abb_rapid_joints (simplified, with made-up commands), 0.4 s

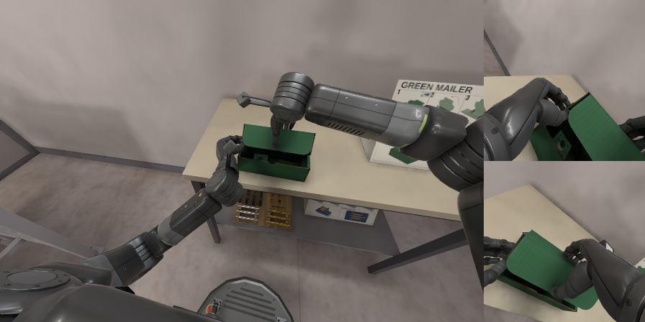R joints 98 16 -87 95 55 -86 79, 537 11 1039, 7 0 -100, 100 0 7, 72, tips 15 3 124, 21 90 125, 4 90 125, -12 86 122, -26 83 111. L joints 22 19 -38 124 -34 -76 133, 526 125 1003, 87 -43 -24, -44 -90 0, 4, tips 14 -36 125, 21 -56 125, 4 -55 125, -12 -51 121, -28 -52 109. Torso joints 293. Base. Head 13 45. Camera 91 19 1384, 66 16 -73, 23 -97 -1
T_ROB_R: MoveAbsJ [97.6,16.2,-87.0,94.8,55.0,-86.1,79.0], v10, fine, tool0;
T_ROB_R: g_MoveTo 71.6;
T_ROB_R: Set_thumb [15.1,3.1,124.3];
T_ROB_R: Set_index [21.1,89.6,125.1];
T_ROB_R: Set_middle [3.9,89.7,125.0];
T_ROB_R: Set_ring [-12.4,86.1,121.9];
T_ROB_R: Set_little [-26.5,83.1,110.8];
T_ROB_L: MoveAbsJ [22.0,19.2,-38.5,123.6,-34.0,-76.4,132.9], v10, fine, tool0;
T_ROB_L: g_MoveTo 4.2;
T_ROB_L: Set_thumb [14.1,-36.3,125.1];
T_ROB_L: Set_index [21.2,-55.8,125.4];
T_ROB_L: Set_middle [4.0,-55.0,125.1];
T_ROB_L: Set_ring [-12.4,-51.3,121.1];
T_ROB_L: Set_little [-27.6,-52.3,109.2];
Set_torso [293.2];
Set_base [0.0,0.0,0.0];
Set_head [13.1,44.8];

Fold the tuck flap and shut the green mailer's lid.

T_ROB_R: MoveAbsJ [97.5,16.2,-86.9,94.3,55.2,-86.1,79.0], v10, fine, tool0;
T_ROB_R: g_MoveTo 55.0;
T_ROB_R: Set_thumb [14.8,6.8,124.3];
T_ROB_R: Set_index [21.1,87.0,125.0];
T_ROB_R: Set_middle [3.4,87.6,125.0];
T_ROB_R: Set_ring [-12.5,85.3,122.0];
T_ROB_R: Set_little [-27.3,86.7,108.9];
T_ROB_L: MoveAbsJ [14.7,29.9,-33.3,132.3,-29.4,-74.5,135.2], v200, fine, tool0;
T_ROB_L: g_MoveTo 23.7;
T_ROB_L: Set_thumb [14.8,-25.5,123.9];
T_ROB_L: Set_index [21.2,-65.3,125.4];
T_ROB_L: Set_middle [4.0,-65.7,125.2];
T_ROB_L: Set_ring [-12.4,-63.3,121.1];
T_ROB_L: Set_little [-28.2,-67.4,109.1];
Set_base [0.0,0.1,0.0];
